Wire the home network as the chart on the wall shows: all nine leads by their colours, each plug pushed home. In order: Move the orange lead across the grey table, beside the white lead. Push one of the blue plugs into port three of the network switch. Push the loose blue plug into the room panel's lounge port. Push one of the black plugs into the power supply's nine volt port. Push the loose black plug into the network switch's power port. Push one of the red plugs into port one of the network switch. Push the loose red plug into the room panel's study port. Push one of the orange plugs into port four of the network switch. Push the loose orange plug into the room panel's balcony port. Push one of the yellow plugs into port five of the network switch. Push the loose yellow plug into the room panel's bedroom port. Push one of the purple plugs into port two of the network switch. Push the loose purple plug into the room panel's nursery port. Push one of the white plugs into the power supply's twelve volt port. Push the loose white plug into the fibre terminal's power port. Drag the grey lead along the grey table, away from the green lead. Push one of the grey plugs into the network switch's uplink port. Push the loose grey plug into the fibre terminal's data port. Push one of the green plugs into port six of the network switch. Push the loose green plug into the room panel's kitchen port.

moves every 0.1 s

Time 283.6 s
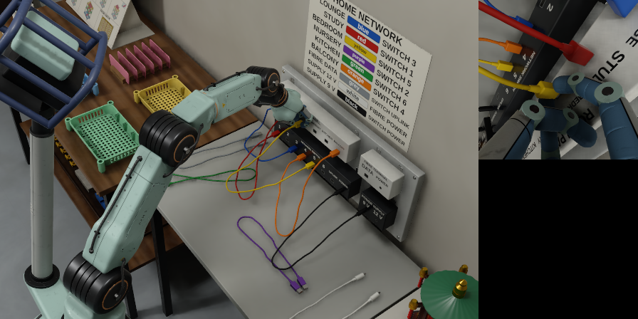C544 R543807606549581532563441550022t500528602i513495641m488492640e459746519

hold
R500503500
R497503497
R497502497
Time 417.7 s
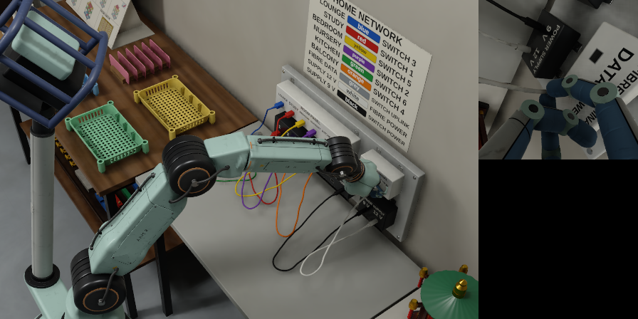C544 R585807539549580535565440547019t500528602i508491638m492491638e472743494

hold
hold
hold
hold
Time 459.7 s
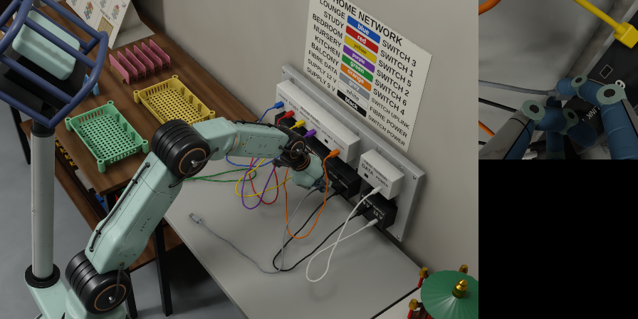C544 R554837570542588523574452548020t500528602i512500643m487502644e466745509

R503499503
R504499503500501499500
R504499503
R504500503501501499500
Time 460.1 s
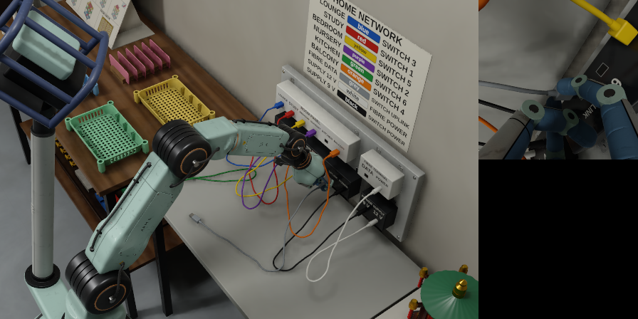C544 R556837571543587523574451546020t500528602i512500643m487501644e467746510

R504500503
R504499503500500500500
R504500503500500499500
R503500502503500495500
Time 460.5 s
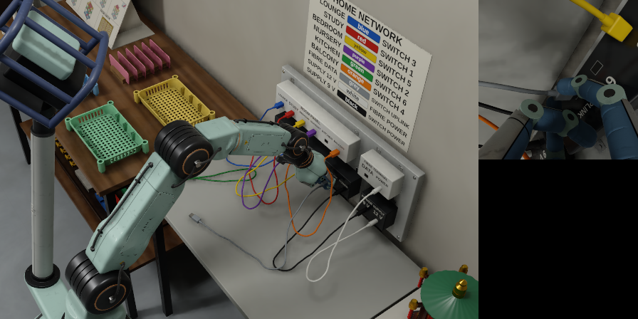C544 R558837573544587523574450546020t500528602i512500643m487501644e468747511

R502500501506500490500
R502500500507500487500
R501500502508499488500
R501501504505499493500
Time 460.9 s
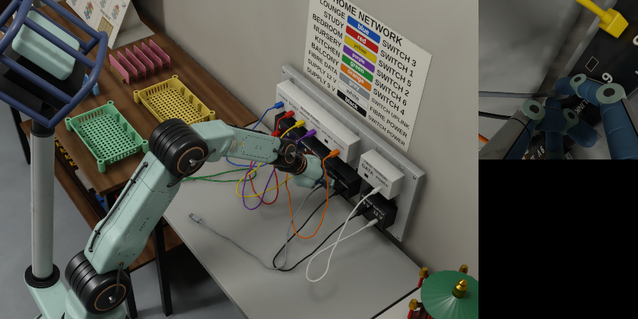C544 R559837573556577530565436541020t500528602i512498642m487500643e465744509

R503500504502500497500
R505500504
R506500504
R506500504
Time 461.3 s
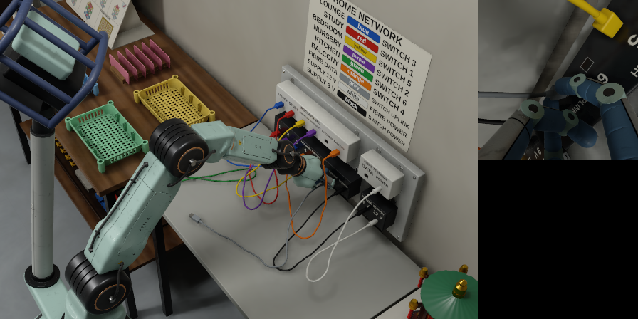C544 R560837574560573533562432539020t500528602i512497641m487497642e466744509

R507500504
R507500505
R508501506
R508501506
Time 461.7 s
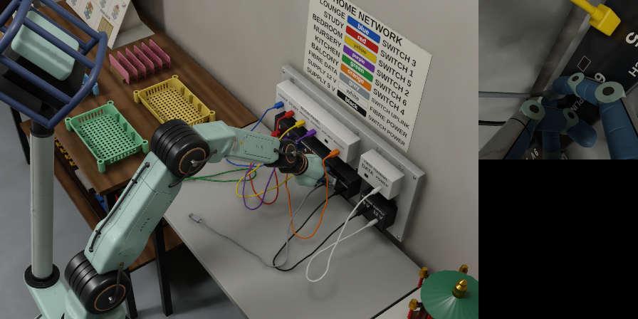C544 R561836575559574532563432539021t500528602i512495640m487495641e467745510

R509500506
R509500507
R501501501500500500500
hold
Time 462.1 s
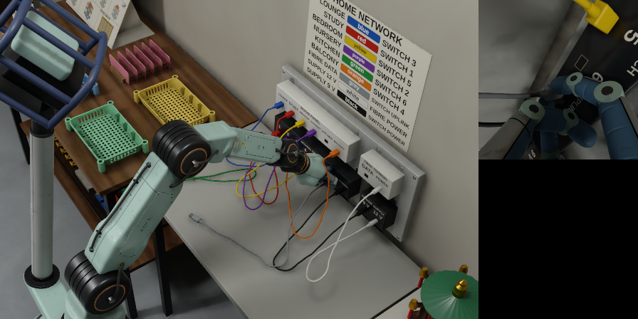C544 R562836575559574533563432539022t500528602i512495640m487494641e467745510

hold
hold
hold
hold
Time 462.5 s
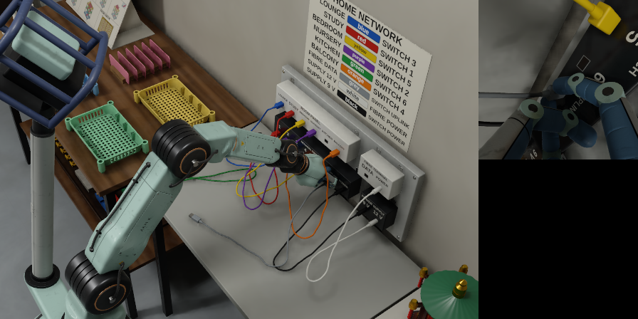C544 R561837575559574532563433539021t500528602i512496641m487495641e467745510

hold
R501500502
R497501499
R494501497
R495501497
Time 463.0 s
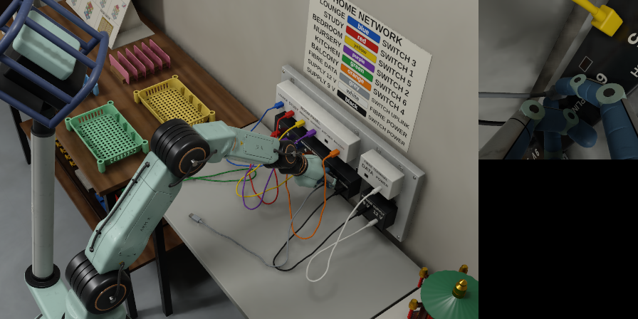C544 R560837575559574533563432539020t500528602i512500642m487499643e466744509

R497500499500500500500
hold
hold
Ri510506498m490506498
hold
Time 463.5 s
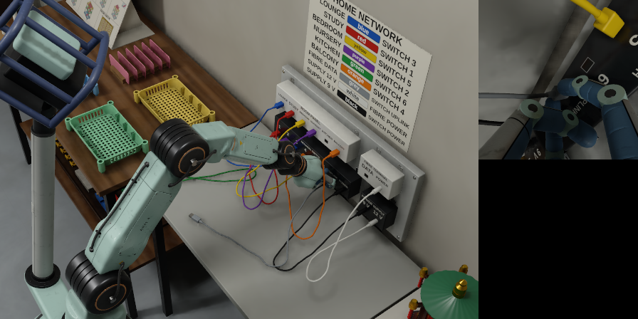C544 R560837574559573533562432539020t500528602i512501643m487500644e466744509

Ri511506498m490506498
Ri512507500m488507499
Ri503504503m498504503
Ri498502505m503503505
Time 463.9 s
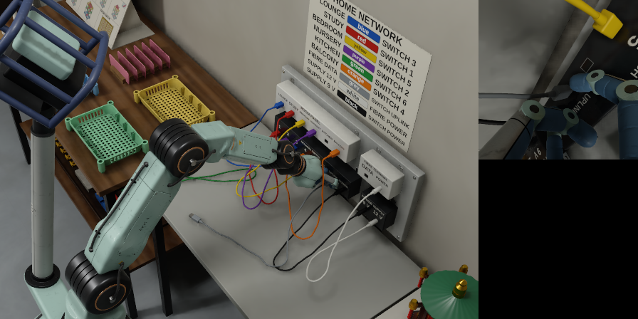C544 R560837574559573533562432539039t500528602i524509641m474509642e465744509

Ri493500504m508501504
Ri495500503m506500502
Rm504500501
Ri499500501
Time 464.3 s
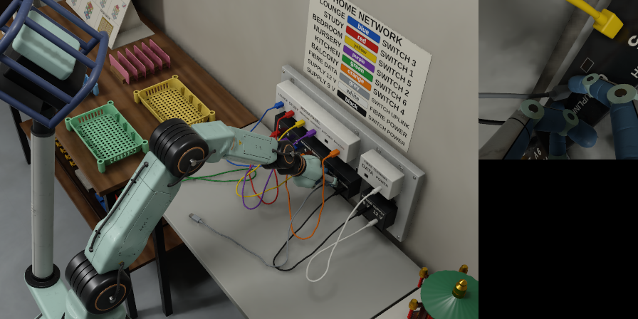C544 R560837574559574533562432539032t500528602i519510646m481510646e465744509

hold
hold
R495491497
R488481493
R482471491
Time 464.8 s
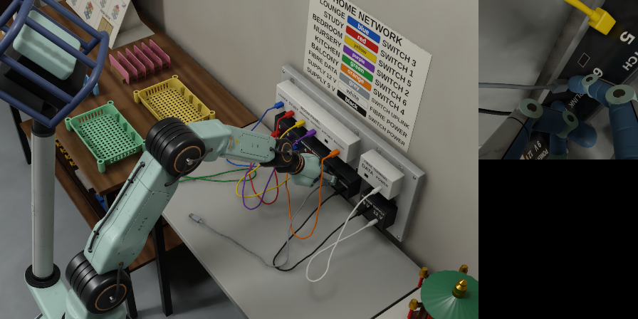C544 R557833573559573533562432539031t500529602i519510646m482510647e462741507

R480465491
R477458490500499500500
R474454489500498500500
R470455488499496501500
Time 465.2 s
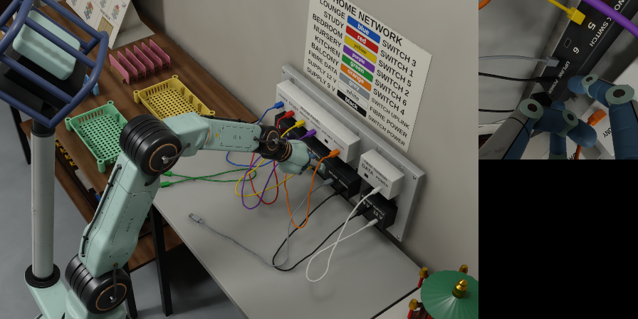C544 R547815568559573534562432540031t500528602i519510646m482510646e450732498

R467459487499493501500
R467470488499490501500
R467481489499487502500
R469489491499486502500
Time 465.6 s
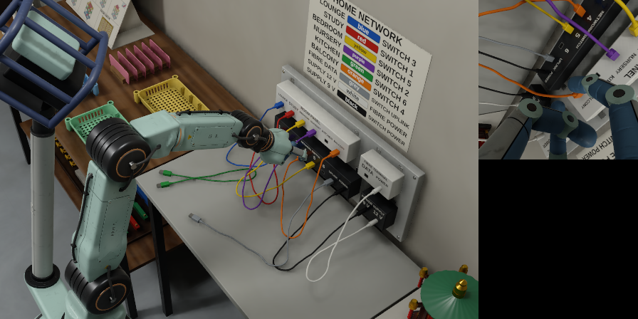C544 R534803564554574540557433547031t500529602i519510646m482510646e437725487

R471494491499485502500
R473498491499484502500
R474500492498482502500
R473502493498480502500
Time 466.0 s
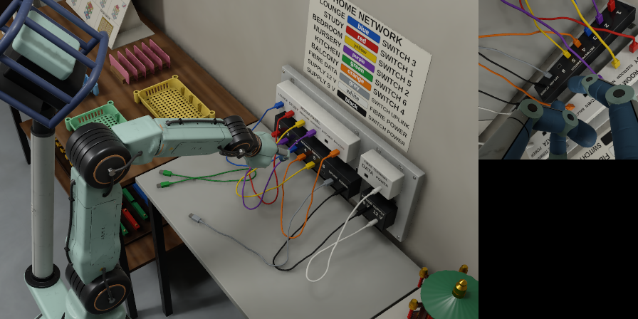C544 R521800560542576550546435560031t500528602i519510646m482510646e429723481

R472504494498478502500
R471507494498475502500
R471509495498474501500
R472513497498473501500
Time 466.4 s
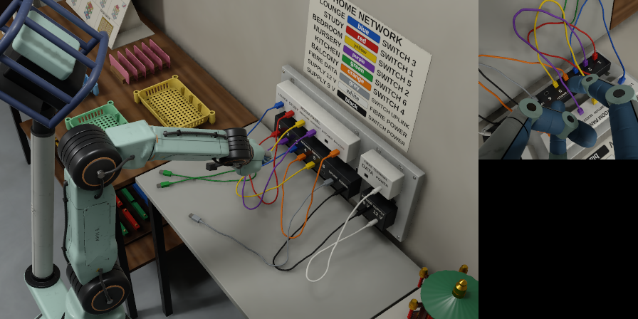C544 R506803558518578560520438576031t500528602i519510646m482510646e425723479

R472518497497473501500
R473523498497473501500
R474525499497472501500
R475528500497472501500
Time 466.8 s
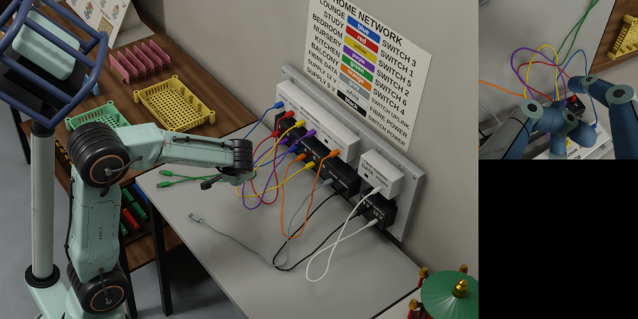C544 R493812557493581559488441580031t500528602i519510646m482510646e430723482

R475531500497472500500
R475533501497473500500
R474536502497473500500
R475540503498474499500
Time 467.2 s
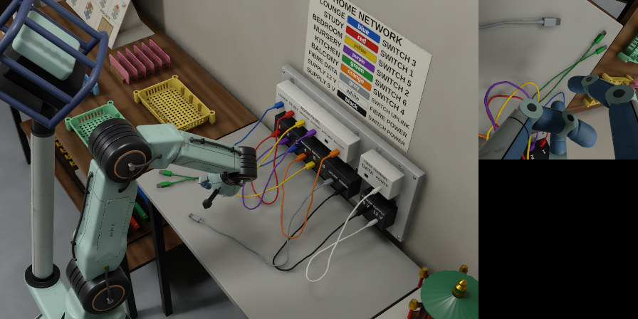C544 R481827557471583547456444571031t500528602i519510646m482510646e440726488

R476543503498476499500
R479541503498481499500
R484536502499488499500
R489529501500494500500
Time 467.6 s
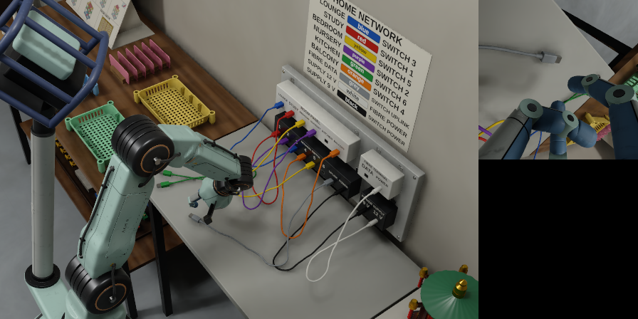C544 R472845558460585535437447556031t500528602i519510646m482510646e449731497

R495520500500498500500
R499510500
R500503500
hold
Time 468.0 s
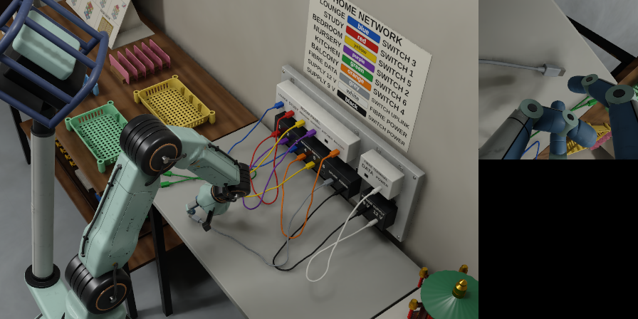C544 R470850558459585535436447555031t500528602i519510646m482510646e452733500

hold
R500507500500498500500
R501515501499496500500
R502521501499496499500
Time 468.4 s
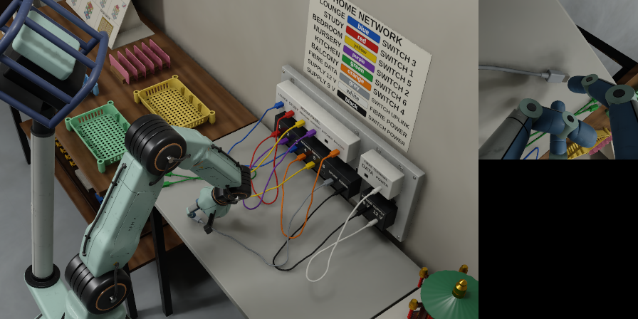C544 R471855559458585532434447553031t500529602i519510646m482510646e454735502

R501523501500496499500
R500519501
R500513500
R500506499
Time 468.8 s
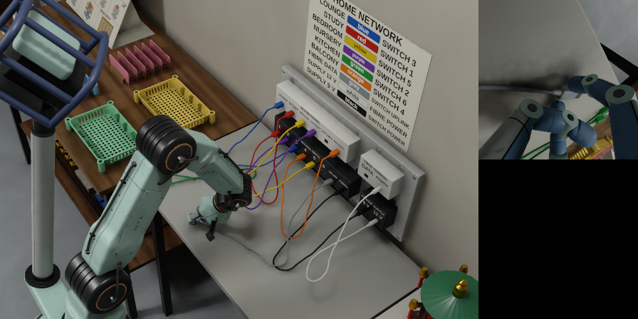C544 R471862559458585531432447551031t500528602i519510646m482510646e459739506

R500502500
hold
R500500500
Ri491496500m509495500
Ri481490491m520489490
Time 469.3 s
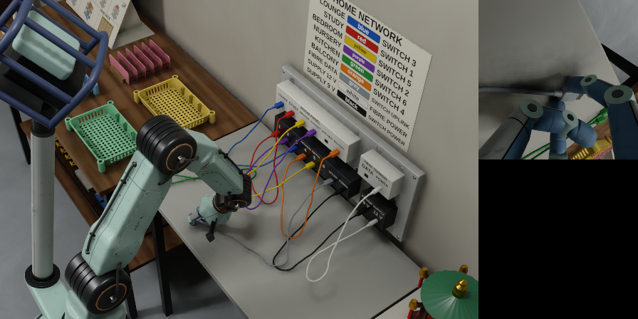C544 R471862559458585532432447551027t500528602i516509647m485509647e459739506

Ri480489490m520489489
Ri478488486m521488486
Ri477492485m522491485
Ri477494485m524494485
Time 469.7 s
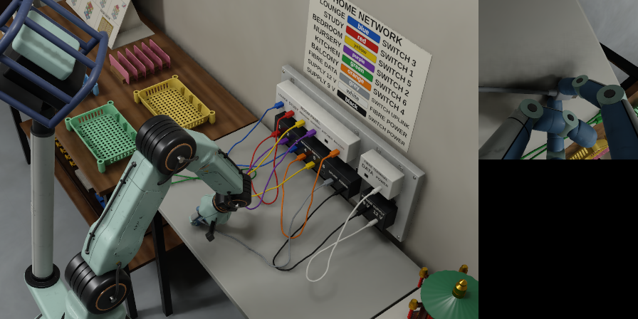C544 R471862559458585532432447551020t500528602i512501644m487502644e459739506

Ri477496486
Ri478497487
hold
hold
R504491498499500499500
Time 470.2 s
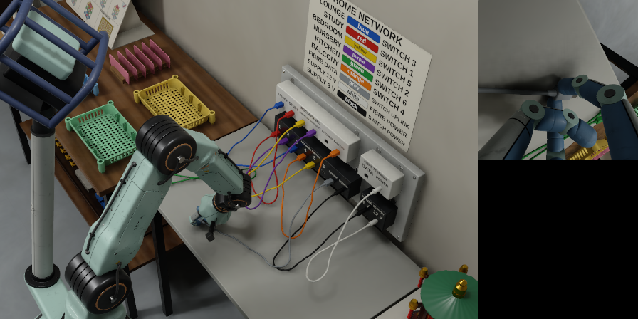C544 R471862559458585531432448551020t500528602i512501643m487502644e459739506

R508480495498502499500
R512469490498505498500
R516463486498509498500
R521460483498513498500
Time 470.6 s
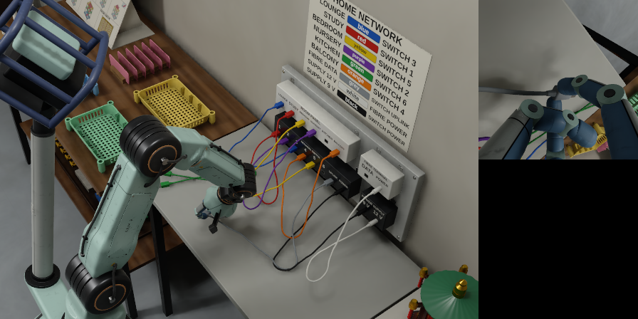C544 R476849555463587532435451558020t500528602i512501643m487502644e452733498

R524460480499517498500
R526461478499520499500
R527463477498522500500
R529464476498524500500
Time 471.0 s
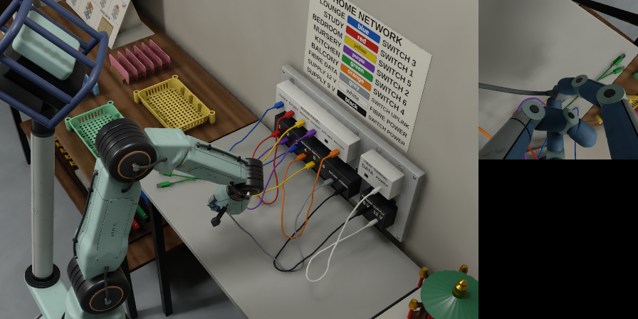C544 R487832545475588540454453575020t500528602i512501643m487502644e441727488

R530466477499526499500
R532468478499527499500
R533470479499527500500
R534472481500528500500
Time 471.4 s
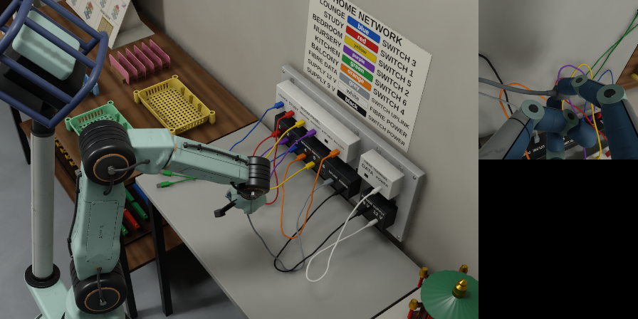C544 R502818536492589545487454588020t500528602i512501643m487502644e433724484

R534474483500529500500
R535476486500528500500
R537478489501528499500
R540482493501529499500
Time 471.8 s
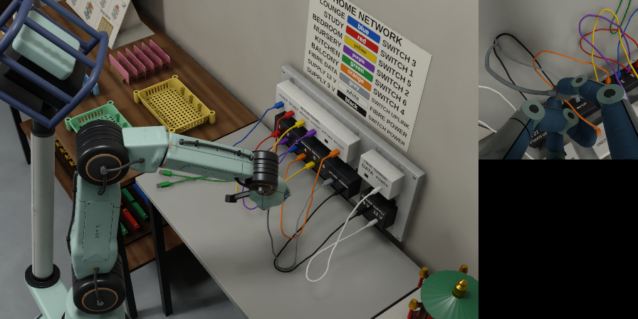C544 R520806529515588545529453583020t500528602i512501643m487502644e431724484

R541485497501529499500
R545487504502528498500
R547491509502526498500
R548496513502523498500
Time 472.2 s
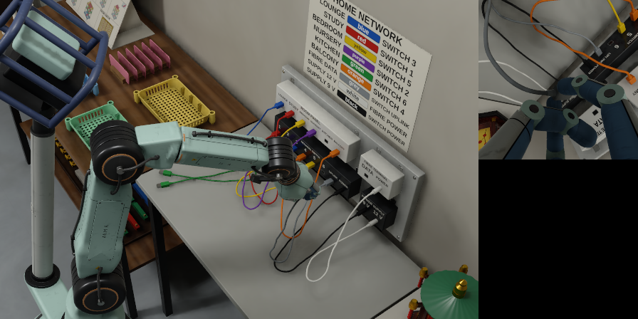C544 R538802530531587538556451566020t500528602i512501643m487502644e438725485

R548501518502520498500
R547505522502517498500
R544509525501512498500
R539511525501508498500
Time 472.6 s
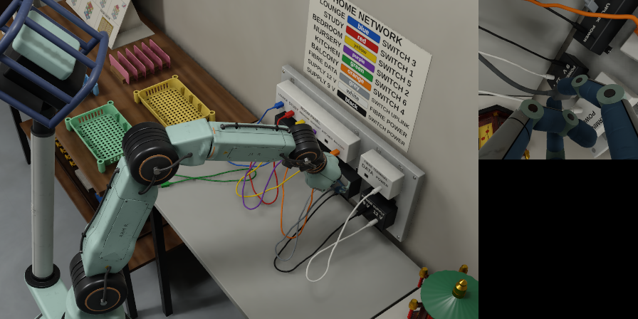C544 R560803539542586530571448548020t500528602i512501643m487502644e453731491

R535512523501505498500
R527510519
R519508513500501499500
R509504507
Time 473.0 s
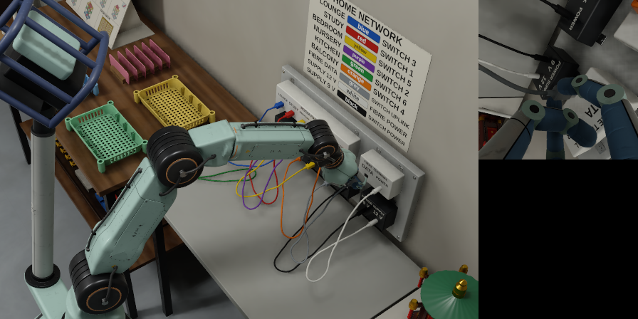C544 R571807546544585529572448545020t500528602i512501643m487502644e465738496

hold
hold
hold
hold
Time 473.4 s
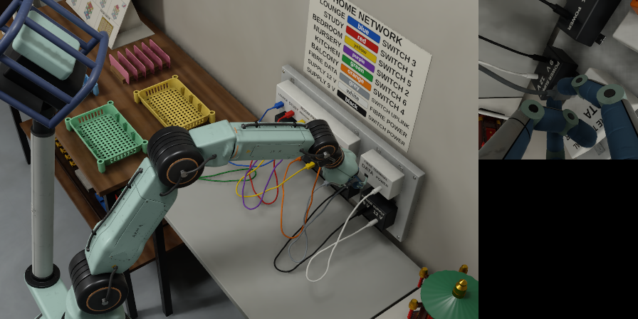C544 R571807546544585529572447545020t500528602i512501643m487502644e465739496

hold
hold
hold
R502500502499500499500
R504500503499501498500
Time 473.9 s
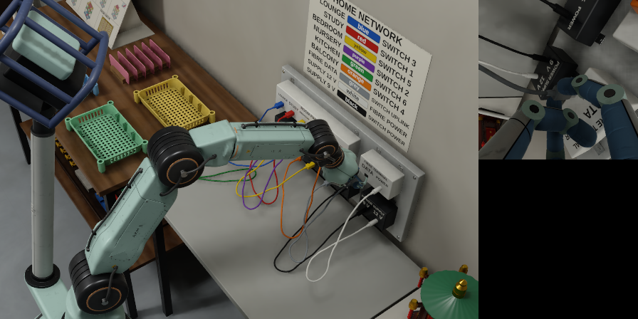C544 R572807547545585529571447545020t500528602i512501643m487502644e465739497

R504500504499501497500
R504499503499500497500
R504499503499500498500
R504500503
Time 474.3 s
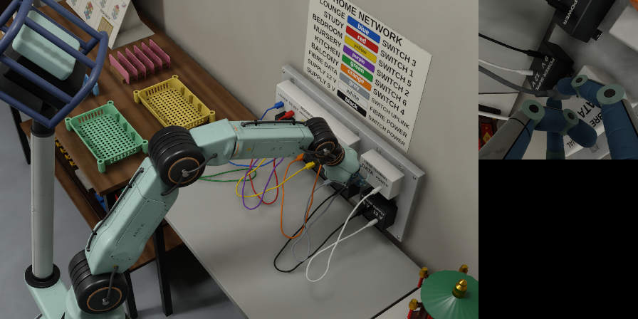C544 R574807548548583527570445546020t500528602i512501643m487502644e466739498

R504501503
R505500503
R504500503501500498500
R504501503502500496500
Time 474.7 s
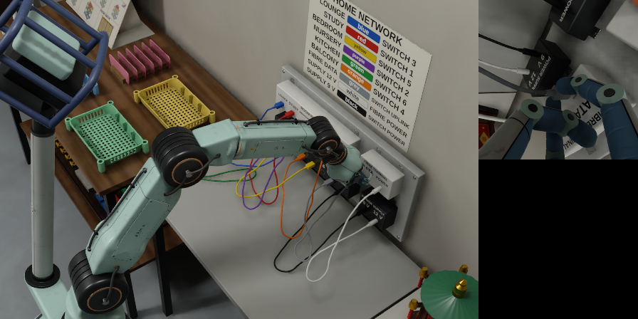C544 R575807549549583527569444545020t500528602i512499643m488500643e467740498

R504501503502500497500
R505500504
R505500504
R505501504
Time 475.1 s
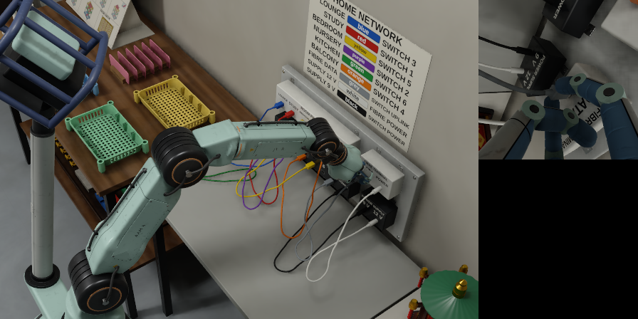C544 R577807550551581529568441544020t500528602i513497642m488498642e467741498

R506501504
R507501505
R507501505
R507502505
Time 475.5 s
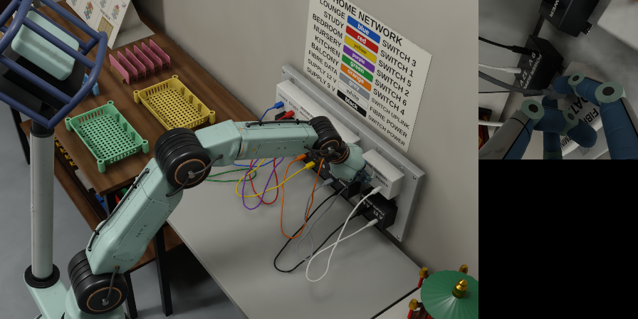C544 R578807551551581529568442544021t500528602i512495641m488496641e469742499

R507502505
R508502506
R509502507
R509502507
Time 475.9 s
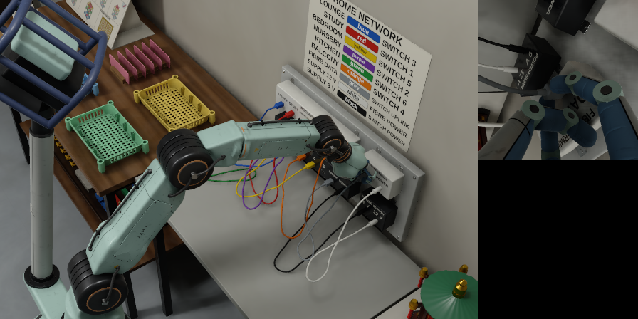C544 R580806552551581529568442545023t500528602i512492639m487492640e470743500

hold
R501502501
hold
hold
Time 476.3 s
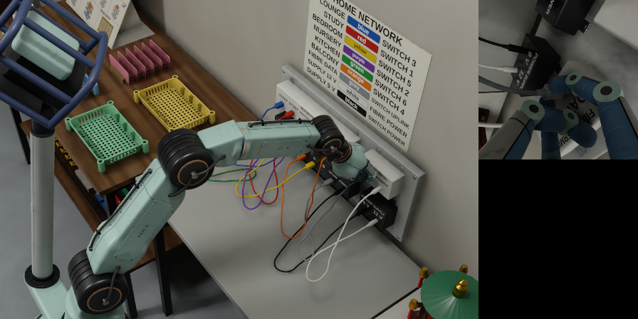C544 R580806552551581529568441545022t500528602i512492640m487493640e470743500

hold
hold
hold
R499502500
R496503498
